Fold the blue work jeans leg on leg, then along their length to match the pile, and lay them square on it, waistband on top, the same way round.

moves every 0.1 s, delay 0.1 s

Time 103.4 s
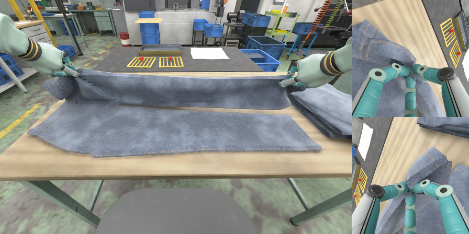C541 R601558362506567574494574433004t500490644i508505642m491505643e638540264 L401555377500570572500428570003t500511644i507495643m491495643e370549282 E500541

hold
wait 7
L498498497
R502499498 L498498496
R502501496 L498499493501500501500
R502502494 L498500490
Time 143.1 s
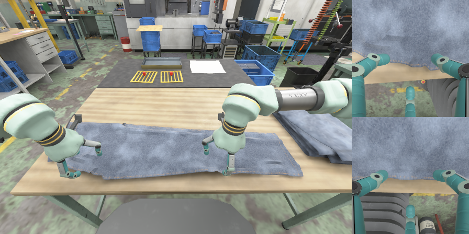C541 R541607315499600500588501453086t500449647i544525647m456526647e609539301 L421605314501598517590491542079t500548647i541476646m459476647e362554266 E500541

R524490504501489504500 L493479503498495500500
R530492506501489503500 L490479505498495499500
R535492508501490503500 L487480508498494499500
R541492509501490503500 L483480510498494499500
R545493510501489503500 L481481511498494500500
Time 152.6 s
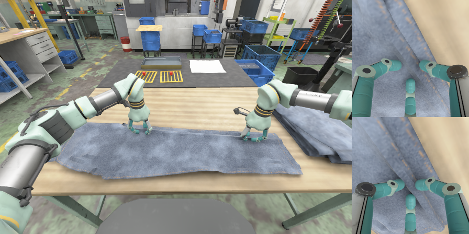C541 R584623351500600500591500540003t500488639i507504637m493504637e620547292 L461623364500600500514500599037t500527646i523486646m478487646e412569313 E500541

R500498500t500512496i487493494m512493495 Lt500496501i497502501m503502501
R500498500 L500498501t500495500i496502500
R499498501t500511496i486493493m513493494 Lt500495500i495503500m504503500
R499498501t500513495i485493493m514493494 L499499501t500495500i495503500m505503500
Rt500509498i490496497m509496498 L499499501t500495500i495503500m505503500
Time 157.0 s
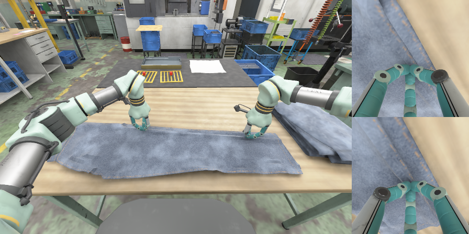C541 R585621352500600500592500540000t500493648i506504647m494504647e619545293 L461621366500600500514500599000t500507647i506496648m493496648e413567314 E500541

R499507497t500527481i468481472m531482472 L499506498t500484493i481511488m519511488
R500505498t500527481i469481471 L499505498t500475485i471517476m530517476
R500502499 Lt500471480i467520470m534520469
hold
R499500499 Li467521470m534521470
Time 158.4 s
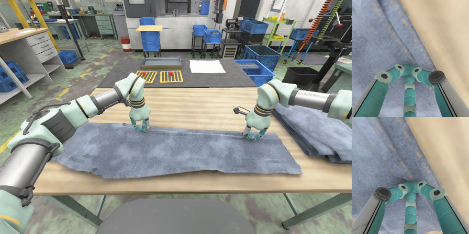C541 R585624353500600500591500540000t500495647i505504647m495504647e619547293 L461623367500600500514500599000t500504647i505496648m495496648e414569315 E500541

R500499508 L500500507
R500499509 L500500508
R499499508 L500500508
R499499507 L500500508
R500500505 L500500506
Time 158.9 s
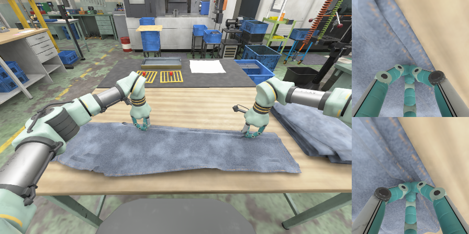C541 R585624356500600500591500540000t500495647i505504647m495504647e616547295 L461623370500600500514500599000t500504647i505496648m495495648e416568316 E500541

R500499504
hold
R499499500
hold
hold
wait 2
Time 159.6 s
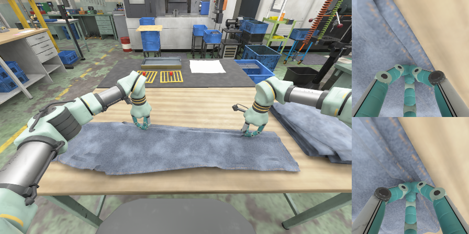C541 R585624357500600500591500540000t500495647i505504647m495504647e616547296 L461623371500600500514500599000t500504647i505496648m495495648e417568316 E500541

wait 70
L499499500
R499498500 L499498500
R499497500 L499496500
R499495500t500525483i470482473m529482474 L499493500t500473481i467520470m533521469
R500493499t500510491i484490485m516490486 L499489500t500487490i480513483m520513482
R500491498t500478501i514507499m486507499 L500486499t500516499i509496497m491496497
R500489498t500460501i532518501m467518501 L500483498t500536501i530484499m470484499
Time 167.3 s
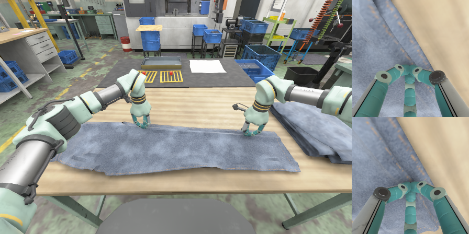C541 R585622357500600500592500540000t500491646i506503645m494503645e616546295 L461621371500600500514500599000t500507646i506497646m494497646e417566316 E500541

R500487498t500458501i537522502m462522502 L500481498t500535500i528484500m473484500
R500486498i529517501m471517501 L499480498i525486501m475486501
R500486498 L499480499
R500488498 L498480498500501499500t500503500
R500489498 L497482498500502499500
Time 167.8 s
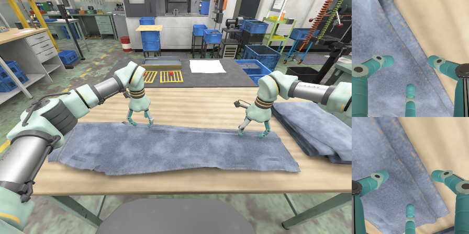C541 R585617357500600500591500540085t500450647i543525647m456525647e616544295 L461613371500600500514500599068t500542647i537479647m464479647e416561316 E500541

R501492497500501500500 L494483496500503500500m499499500
R501494497500503501500 L490483495500504500500
R503496496500506502500 L485483492500504500500
R504496495500507503500 L481484490500504500500
R506497493499508503500 L477484488500504500500
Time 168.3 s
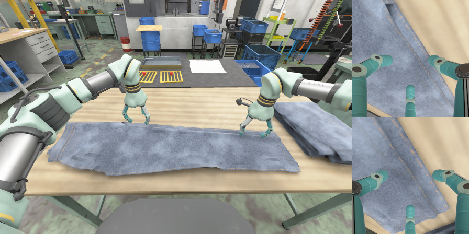C541 R587615356498600500593502536086t500449647i544525647m456525647e618543293 L457607369500600501519499598070t500543647i537479647m463479647e412556315 E500541

R507497492499507503500 L473485487500504500500
R510497490499507502500 L469485485500505500500
R511497489499508502500 L465485483499505500500e472494487
R513497488500508503500 L461486481499504500500
R514497487500508503500 L458487480500504500500
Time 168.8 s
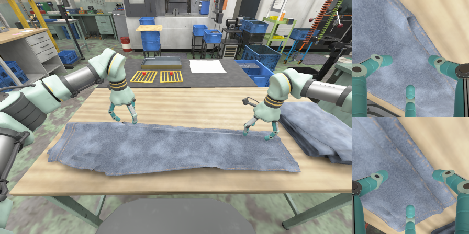C541 R591615353494600499597506525086t500449647i544525647m456525647e622544289 L444601363500600500526500597070t500543647i537479647m463479647e400553309 E500541

R516497486500507503500 L455487479500504500500
R517497485499507503500 L451488477500504500500
R518498483499508503500 L447489475500504500500
R519498482499508503500 L445490474500504500500
R521498481499508502500 L442491473500505500500
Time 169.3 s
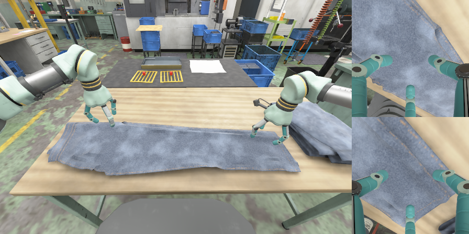C541 R598614347490599499598510514086t500449647i544525647m456525647e629545281 L424597354500600501531499595070t500543647i537479647m463479647e383550297 E500541

R522498481500507502500 L440491472499505500500
R521498482500507502500 L441493472499504500500
R520498483500506503500 L444494473499503500500
R518498485499506502500 L451496476500503500500
R516499486499505502500 L457497479500503500500
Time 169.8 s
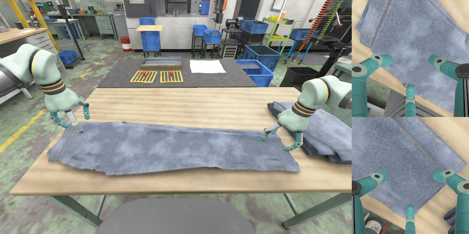C541 R606614340486599500599514505086t500449647i544525647m456525647e633546274 L403594345500600500536500593070t500543647i537479647m463479647e372548284 E500541

R513499488 L464498483
R510499490500503501500 L470498486500502500500
R507499493500502501500 L479498490
R505499495 L486498493
hold
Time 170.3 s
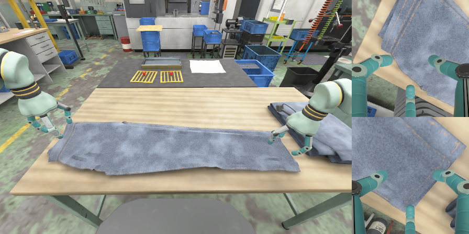C541 R611614337484599500599516500086t500449647i544525647m456525647e637547268 L389594339501600500539500592070t500543647i537479647m463479647e365548273 E500541

L497499497
L499499498
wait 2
R500501499
R499503499
R498507499
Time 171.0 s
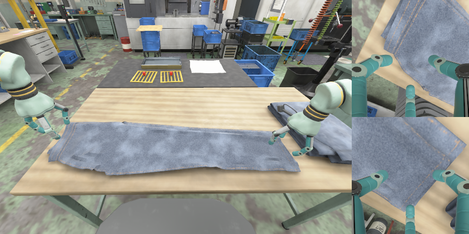C541 R611614336484599500599516500086t500449647i544525647m456525647e637547268 L388594338500600500539500592070t500543647i537479647m463479647e365548273 E500541

R497510499
R496512499
R496513500
R496514500
R497513500
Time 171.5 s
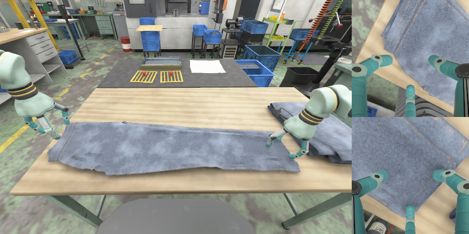C541 R610619336484599500599516500086t500449647i544525647m456525647e636549268 L388594338500600500539500592070t500543647i537479647m463479647e365548272 E500541

R497511499
R498508499
hold
hold
hold
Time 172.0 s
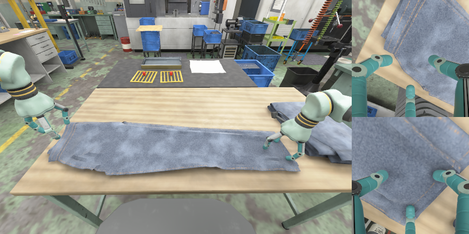C541 R609623337485599501599515500086t500449647i544526647m455526646e636550270 L388594338500600500539500592070t500543647i537479647m463479647e365548273 E500541

hold
Rm501499500
Rt500502500i497498500m503498500
Rt500508499i490493499m511494499
R501502498t500501500i499498500m502499500
R502502498t500510499i488493499m512493499
Rt500501500i499500500m501500500
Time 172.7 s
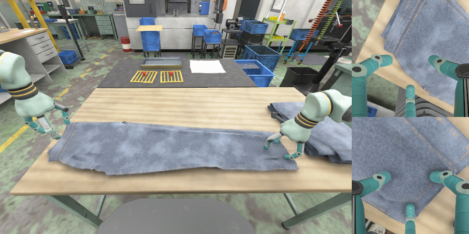C541 R609623337485599501599515500077t500454646i540523646m460523646e636550270 L388594338500600500539500592070t500543647i537479647m463479647e365548273 E500541

Rt500506499i493496499m507496499
R502501499t500500501i500501501m500500501
hold
R502501498t500501501i498500501m502500501
R502502498t500508499i490496499m510496499
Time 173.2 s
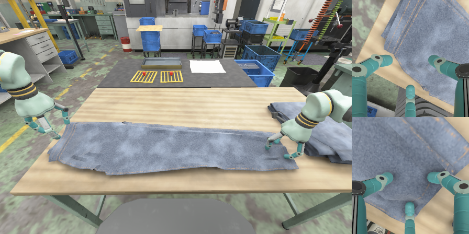C541 R609623337485599500599515500068t500458647i537520646m463520646e636550270 L388594338500600500539500592070t500543647i537479647m463479647e365548273 E500541

R503502498t500503499i497500500m503500500
R503502498t500510497i487494497m512494497
R503502498t500501501i499500501m501500501
Rt500505499i493497499m507497499
R502501499t500512497i485492495m515492495
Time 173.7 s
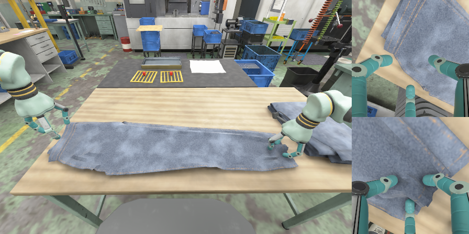C541 R610623337484599500599516501051t500466646i529516645m471516645e636551269 L388594338500600500539500592070t500543647i537479647m463479647e365548273 E500541

Rt500519494i478488491m523488491
R502501499t500519493i477488489m523488489
R502499499t500510497i488494496m512494496
R502499498t500504500i495498500m504498500
R502499498t500497503i502503504m497503504
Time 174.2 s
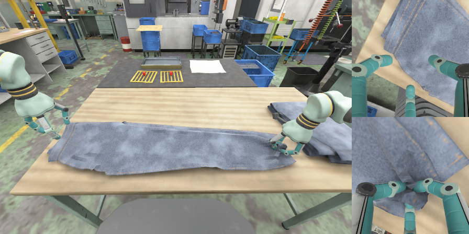C541 R611624337484599500599516500014t500483642i512506640m488506640e636551269 L388594338500600500539500592070t500543647i537479647m463479647e365548272 E500541

R502499499t500490504i510507505m489507505
Rt500488504i513509505m487509505
Rt500490502i513509504m487508504
Rt500495501i511508503m489507503
Rt500499500i510507503m491506503
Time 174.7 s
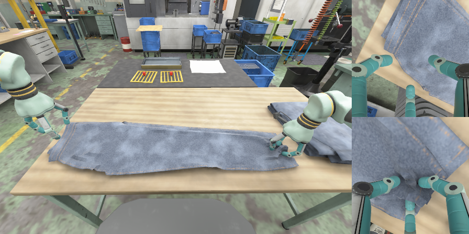C541 R611624337484599500599516500041t500470646i524513645m475514645e637551269 L388594338500600500539500592070t500543647i537479647m463479647e365548273 E500541

hold
Rm495504502
Rm496504502
Ri505504502
hold
Ri501501500m500501500
R502503498t500508498i490494497m511494497
Rt500504500i496498500m505498500
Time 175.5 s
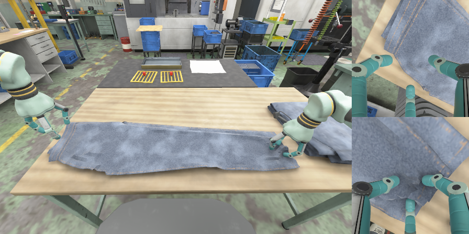C541 R611623337485599500599515500045t500470646i527515646m473515646e637551269 L388594338500600500539500592070t500543647i537479647m463479647e365548273 E500541

R502503498i497499501
Rt500501501i498500501m501500501
R501502498t500504499i495498499m506498499
R502502498t500501501i500501501m500501501
Rt500502499i497499499m503499499
R502502499t500512495i485493493m515493493
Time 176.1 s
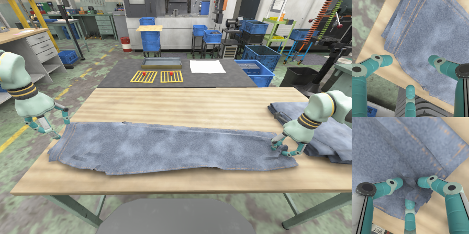C541 R612624337485599501599515500030t500477646i521511645m480511645e637551269 L388594338500600500539500592070t500543647i537479647m463479647e365548273 E500541

R502502499t500522489i474487485m526487485
Rt500522489i473486483m527486483
R502500499t500517491i479489487m521489486
hold
Rt500516491m521489486
R502500499t500517491i479491486
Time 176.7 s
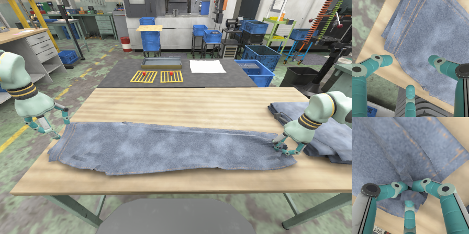C541 R613624337484599500599516500009t500486643i511504641m489504642e637551269 L388594338500600500539500592070t500543647i537479647m463479647e365548273 E500541

hold
R502500498m522489485
Ri479490486
Rt500518490
R502500499
Rm523489485
Ri478490485
Rm523489484
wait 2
R501499499
R499496499
R497490498
R495485498t500519490
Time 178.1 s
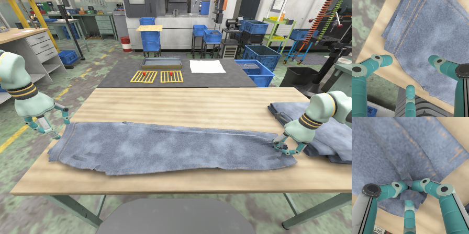C541 R613624337484599500599516500008t500487643i510503642m489504642e637551269 L388594338500600500539500592070t500543647i537479647m463479647e365548273 E500541

R493481498
R492480499
R492479499t500519489i477489484m524487483
R491479499
R491479499
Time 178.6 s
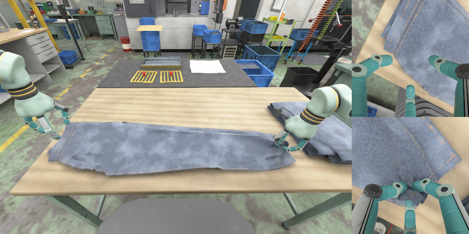C541 R610617336484599500599516500008t500488644i510504643m489505643e637549268 L388594338500600500539500592070t500543647i537479647m463479647e365548272 E500541

R491480499i477488483
R493483499
R495487499
hold
Rm525487482
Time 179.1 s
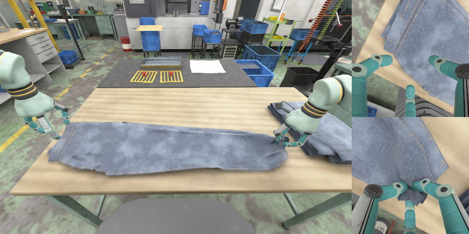C541 R607610336484599500599516500007t500488644i510504643m489505643e636546269 L388594338500600500539500592070t500543647i537479647m463479647e365548272 E500541

hold
hold
R499497499
R498495499
R496492499
R494489499
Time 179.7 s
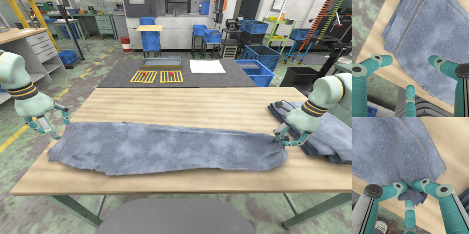C541 R606609336484599500599516500007t500488644i510504643m489505643e636545269 L388594338500600500539500592070t500543647i537479647m463479647e365548272 E500541

R491486499
R488483499e496489505
R485479499501500499500e496488505
R483475498
R479472498
